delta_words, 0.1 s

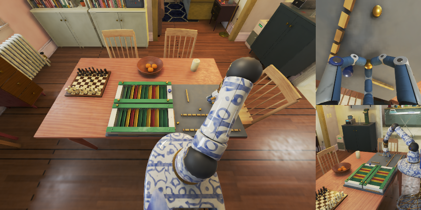R 426 738 481, 0 100 0, 1 0 100, 12, tips 0 -14 132, 13 7 132, -12 7 132. Base. Head 0 57. Camera 782, 0 84 54, 100 0 0

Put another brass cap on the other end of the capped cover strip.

R left 33 up 21 near 3 tipaway 0 close 12t500506497i492496495m508495494 B500500500 E500500
